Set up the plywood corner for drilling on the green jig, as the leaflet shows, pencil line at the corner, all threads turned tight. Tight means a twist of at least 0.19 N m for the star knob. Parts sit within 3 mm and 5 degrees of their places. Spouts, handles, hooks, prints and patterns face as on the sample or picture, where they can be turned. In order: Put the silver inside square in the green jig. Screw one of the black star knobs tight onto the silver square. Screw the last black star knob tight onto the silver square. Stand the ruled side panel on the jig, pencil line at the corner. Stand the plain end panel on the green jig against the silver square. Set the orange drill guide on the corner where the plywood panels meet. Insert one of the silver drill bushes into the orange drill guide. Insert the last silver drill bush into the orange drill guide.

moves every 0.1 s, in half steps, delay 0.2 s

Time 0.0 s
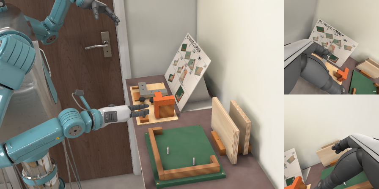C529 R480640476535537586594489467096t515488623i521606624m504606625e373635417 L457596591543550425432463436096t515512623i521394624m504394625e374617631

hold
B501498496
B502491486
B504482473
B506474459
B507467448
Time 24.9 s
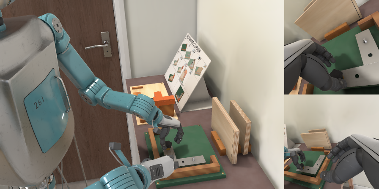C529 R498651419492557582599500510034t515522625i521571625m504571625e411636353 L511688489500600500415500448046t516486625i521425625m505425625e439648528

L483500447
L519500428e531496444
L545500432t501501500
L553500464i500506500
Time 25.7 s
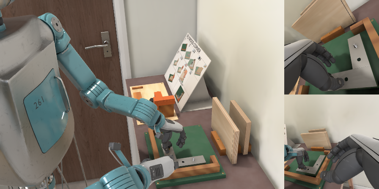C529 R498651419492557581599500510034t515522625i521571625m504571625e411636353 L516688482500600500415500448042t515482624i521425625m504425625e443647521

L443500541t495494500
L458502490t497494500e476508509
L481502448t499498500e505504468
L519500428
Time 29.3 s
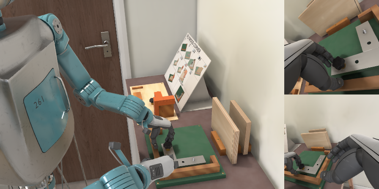C529 R498651420492557581599500510034t515522625i521571625m504571625e411636353 L508688483500600501415501447045t514481624i520419626m504424626e437649524

L547498501
L516500549
L487500570
L471500534
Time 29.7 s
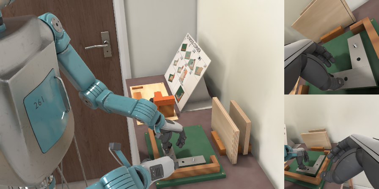C529 R498651419492557582599500510034t515522625i521571625m504571625e411636353 L516688482500600500415500448041t515481624i521425625m504425626e443648521

L473502496t492498500
L480502485t490497500
Lt494498500
Lt499500500
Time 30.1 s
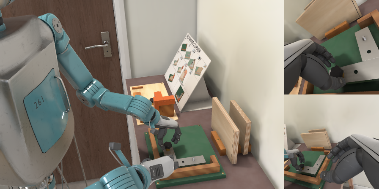C529 R498651420492557581599500510034t515522625i521571625m504571625e411636353 L511688484500600500415500448042t515482625i521425625m504425626e439649524

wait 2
L500502500t501494500i500504501m500506500
L503502500500502500500
Lt501494499i500504500m500506499
L500500500t500495500i500506500m500506500
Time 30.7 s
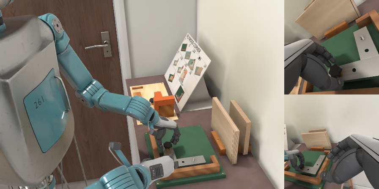C529 R498651420492557581599500510034t515522625i521571625m504571625e411636353 L511688484500600500415500448037t515479625i521427626m504428626e439649524

Lt500500499i500506500m500505500
Lt500501500i500506500m500505500
Lt500499500i500502500m500501500
L500502500500502500500t501484497i499508497m500504498
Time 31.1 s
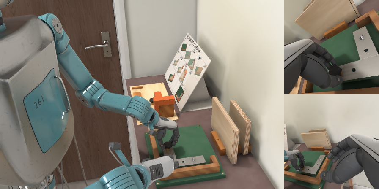C529 R498651420492557581599500510034t515522625i521571625m504571625e411636353 L511688484500600500414500449028t515477624i521433626m504434626e439649524

L499500498500520500500t503471491i499516494m500508496
L500500500500538500500t504463485i499522491m501512495
L501500502500546500500
L500500500499548498500t501465486i499523491
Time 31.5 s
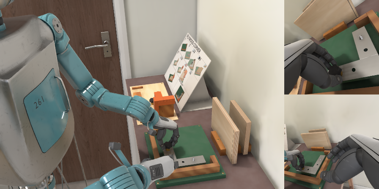C529 R498651420492557581599500510034t515522625i521571625m504571625e411636353 L511689484500600500410500457024t516474624i521435625m503435625e438649528

L502500499499548498500
L502498496500546500500t495466486
L502498496500536500500
L502500496497526500500t492466486
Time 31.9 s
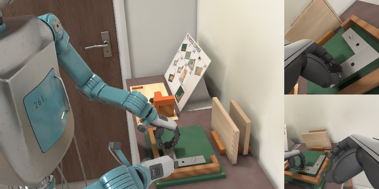C529 R498651420492557581599500510034t515522625i521571625m504571625e411636353 L511689485500600500401500488022t523473624i521435625m504438624e438646538

L502498496497520500500
L502498496500520500500t490466485
L500500500500498500500
L500500500
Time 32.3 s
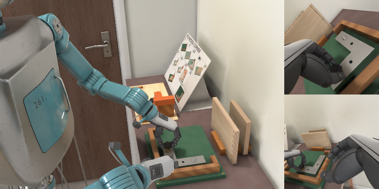C529 R498651420492557581599500510034t515522625i521571625m504571625e411636353 L511689485500600500400500506022t524473624i520435625m504438624e439644542

Lt489466485
hold
Lt489466485
Lt495474491i500518494m501507497
Lt496491498i500506498m500503499
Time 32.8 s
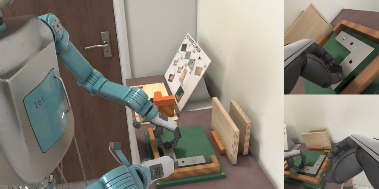C529 R498651420492557581599500510034t515522625i521571625m504571625e411636353 L511689485500600500400500502023t523473624i521434625m504437625e438645541

L500498500t500501500i500499500m500499500
Lt499501500
L502496499t499501500i500499500m500498500
Lt499502500i500498500m500497500
L500496500t498505500i500494500m500493500
Lt494509500i500491500m500489500
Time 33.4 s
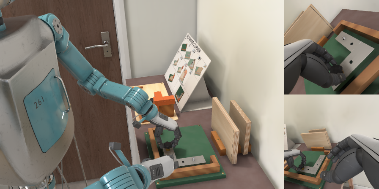C529 R498651420492557581599500510034t515522625i521571625m504571625e411636353 L511688485500600500400500503028t523476624i521432625m503435625e438645541

Lt494507500i500494500
Lt495503500
Lt497500500m501498500
hold
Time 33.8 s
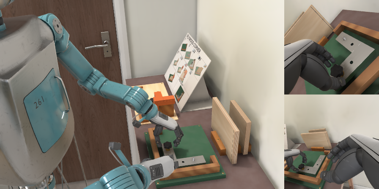C529 R498651420492557581599500510034t515522625i521571625m504571625e411636353 L511688485500600500400500503045t517484624i521424625m503424625e438645541

L500500500500482500500t499498500i500501500m500501500
L500500500500452500500
L499500498500430500500
L499500498502424499500
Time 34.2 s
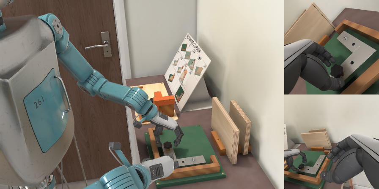C529 R498651420492557581599500510034t515522625i521571625m504571625e411636353 L511688485500600500401500488043t516482624i521425625m504424625e438647537

L500500500503440500500e507508435
L500500500501470502500
hold
hold
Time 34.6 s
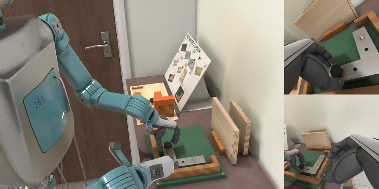C529 R498651420492557581599500510034t515522625i521571625m504571625e411636353 L511688485500600500414500449042t515482624i521425625m504425625e438649524

L500500497502500499500
hold
L500500500
hold
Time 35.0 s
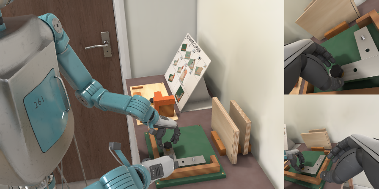C529 R498651420492557581599500510034t515522625i521571625m504571625e411636353 L511688484500600501414500449042t515482624i521425625m504425625e438649523

hold
L500502500t500495500i500505500m500504500
L502504499
Lt500495500i500505500m500504500
Lt500499500i500505500m500504500
